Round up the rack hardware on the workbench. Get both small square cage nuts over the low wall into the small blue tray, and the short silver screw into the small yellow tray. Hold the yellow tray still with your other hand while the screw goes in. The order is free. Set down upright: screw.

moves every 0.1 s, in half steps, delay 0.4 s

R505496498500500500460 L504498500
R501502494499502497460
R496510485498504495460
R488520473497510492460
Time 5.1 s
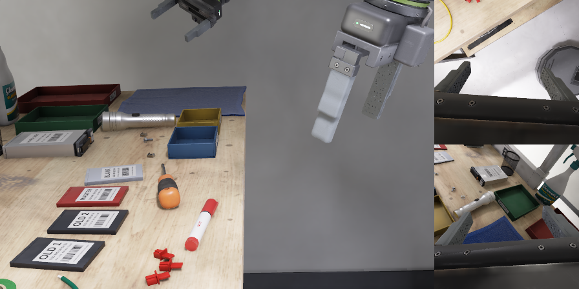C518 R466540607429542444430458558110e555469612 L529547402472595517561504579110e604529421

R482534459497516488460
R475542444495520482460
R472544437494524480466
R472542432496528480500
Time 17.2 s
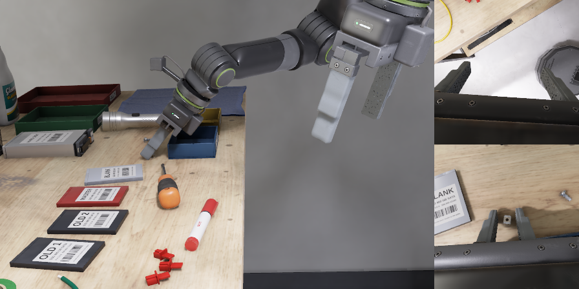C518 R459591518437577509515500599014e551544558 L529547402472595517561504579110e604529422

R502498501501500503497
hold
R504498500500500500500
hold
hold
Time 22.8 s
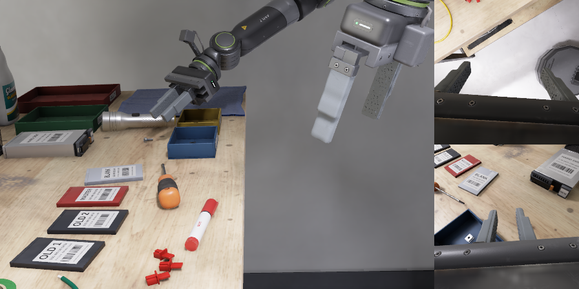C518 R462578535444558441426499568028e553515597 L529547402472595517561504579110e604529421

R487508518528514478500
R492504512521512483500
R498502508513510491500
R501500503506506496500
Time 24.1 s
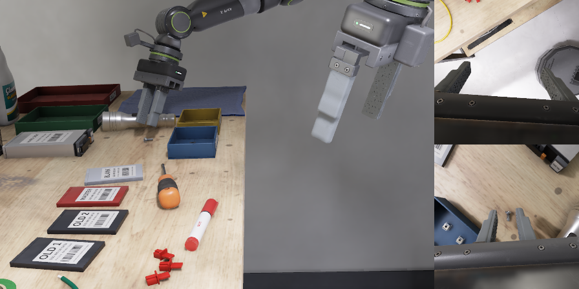C518 R456583541468590470432500573028e539516586 L529547402472595517561504579110e604529421

R503512499
R504506502
hold
hold
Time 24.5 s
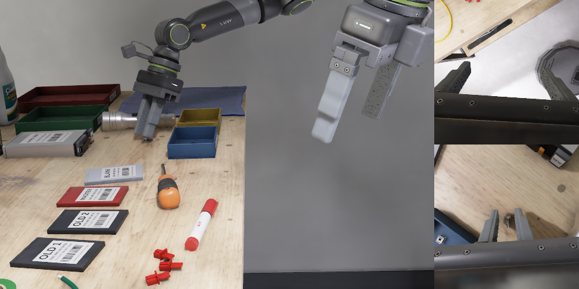C518 R454589540465590473440500580024e539521582 L529547402472595517561504579110e604529421

R503496499500500500485
hold
hold
hold
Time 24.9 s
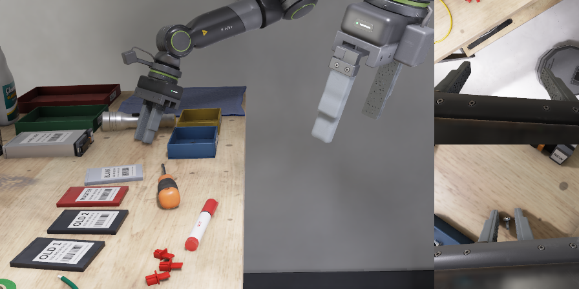C518 R454591540464590474441500581024e540522581 L529547402472595517561504579110e604529421

hold
hold
hold
hold
R504488500500500500497 L505496502502502505460
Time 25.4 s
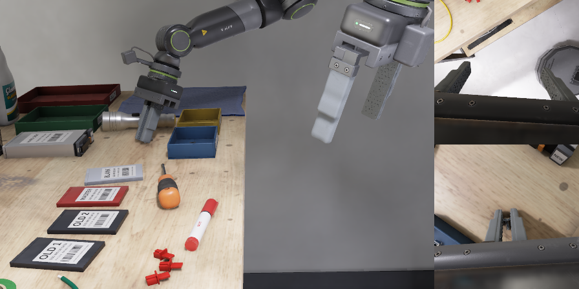C518 R454591540464590474441500581010e539522581 L529547402472595517561504579110e604529421

R505476498 L508494506504504511460
R513460486498504495500 L513492510507508519460
R524448471497508488500 L516490514511512525500
R538442451496510480500 L517488516513514530460
R549444432492514474500 L518488517515516533460
R557446418490518469500 L518490519515516535460
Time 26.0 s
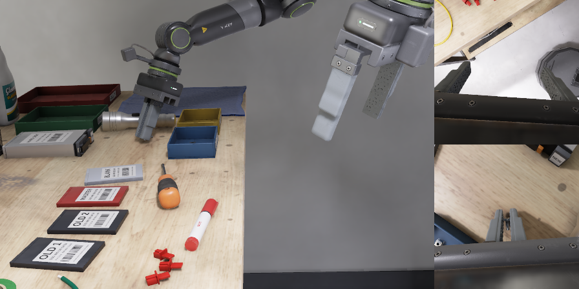C518 R454588540465590474441500581010e539520583 L530547403467593519563506578110e607532422

R562450412492520465500 L518492519515516535460
R566452409490520465500 L519492520515516535460
R567454407490520465500 L519492520515516533460
R567456405491520463500 L519492520514516533465
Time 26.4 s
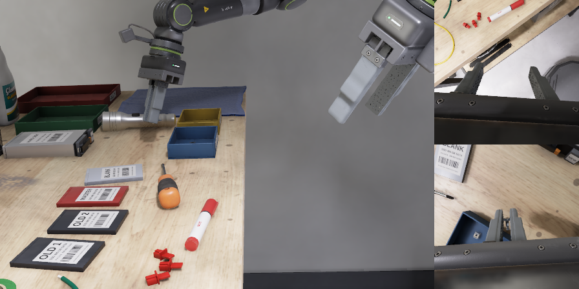C518 R464574525480594472453516587010e536517582 L534544407448578534569515570070e616539421

R567458405491520463500 L519494515512512527500
R567460405488522464500 L515496511509508519500
R567462405488522464500 L510498507505506513500
R567466405491522463500 L506500505504504506500
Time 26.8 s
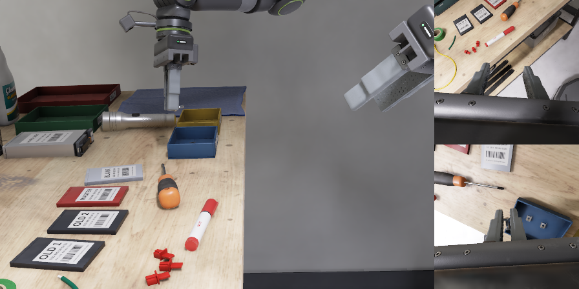C518 R478565504501594467473532591010e531521572 L537543412435558549572526564030e627545421

R566470403491520463500
R566474403489520462500 L503498499
R566476405489522462500
R565478406490522465500
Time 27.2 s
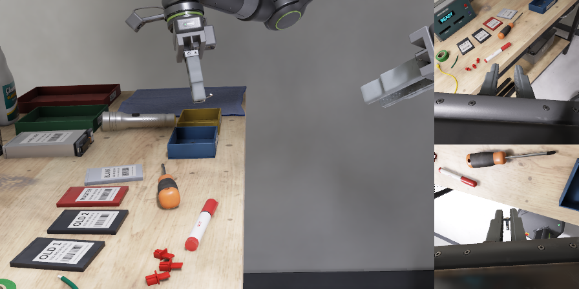C518 R492557483520588457499544590010e529528558 L539542414432548555572531562024e631547421

R565480406490520465500
R563484406490520465500
R563488406490522465500
R563492406490522465500
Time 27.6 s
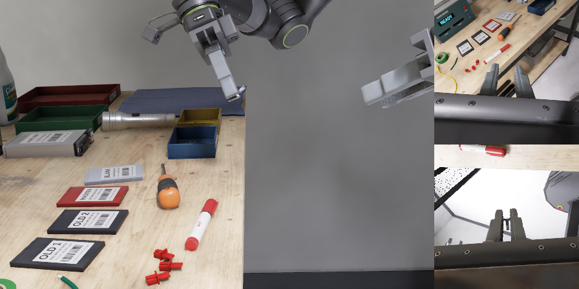C518 R506552461536576446527547584010e532536542 L539542413432548555572531562024e631547421

R560494407490520465500
R559498410491520467500
R557504414492518470500
R548508428493514477500
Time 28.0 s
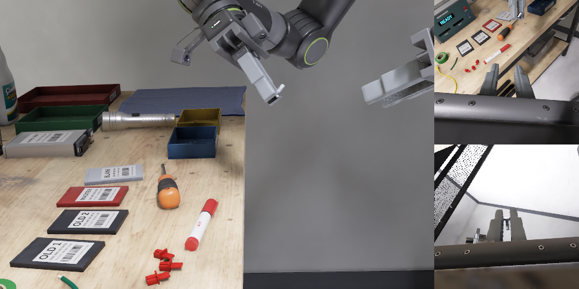C518 R517549443544562435549543575010e540543527 L539542413432548555572530562024e631547421

R537510442496510485500
R525510465
R515506482
R507502494
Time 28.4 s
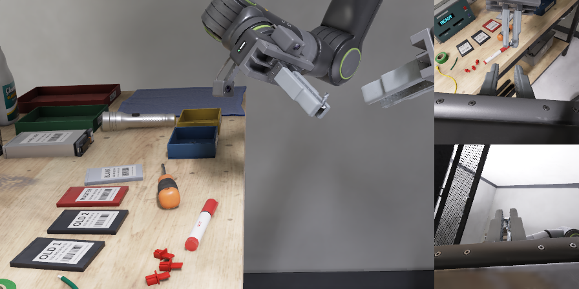C518 R530550421548545424570533564010e552548514 L539542413432548555572531562024e631547421

hold
hold
hold
hold
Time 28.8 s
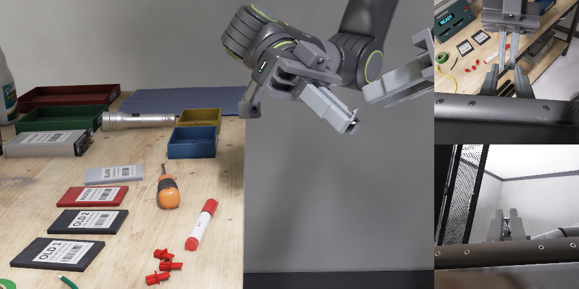C518 R534552415548543423572531562010e556549509 L539542413432548555572531562024e631547421

R501500503 L504498502
hold
hold
L504498502
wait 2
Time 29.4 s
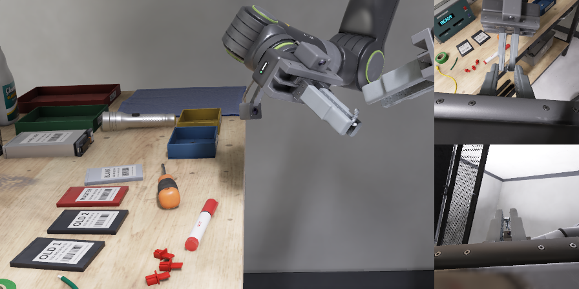C518 R534552416548543423572531562010e556549509 L539542413432548555572531562024e631547421

L498502505
L493506510499500502500
L489510515
L484512515
L484510515
L490508513
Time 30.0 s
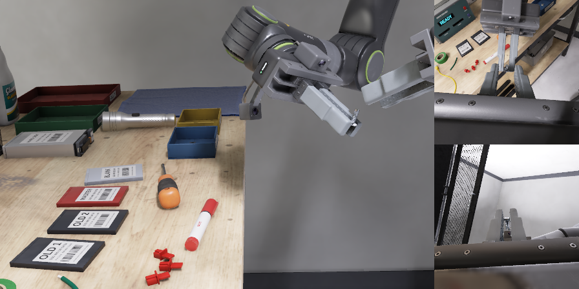C518 R534552416548543423572531562010e556549509 L538543415432548555572531562024e630547423

L494506508
L498504505
hold
L502498501
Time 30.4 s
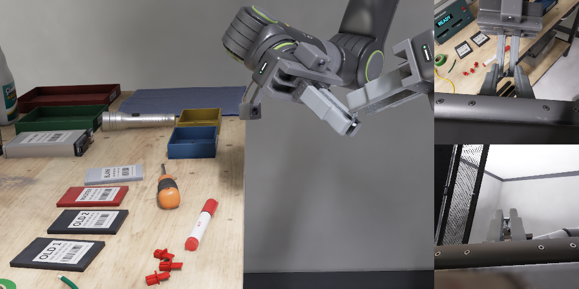C518 R534552416548543423572531562010e556549509 L535546417432548555572531562024e628547426

L503498499500500500476
hold
hold
hold
hold
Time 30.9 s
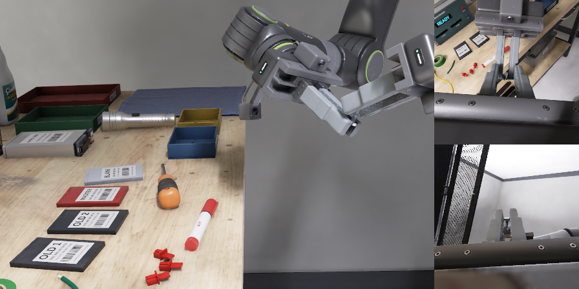C518 R534552416548543423572531562010e556549509 L534546418432548555572531562024e628547427

hold
hold
hold
R502500501500500500514
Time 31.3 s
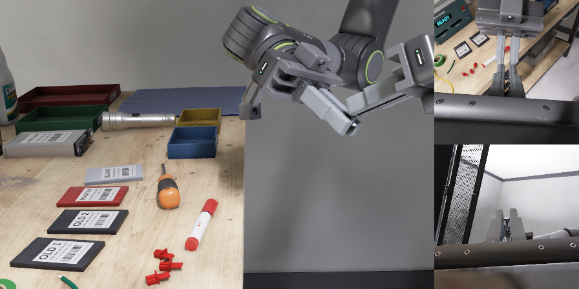C518 R534552416547543423572531562010e556549509 L534546418432548555572531562005e628547427

hold
hold
hold
hold
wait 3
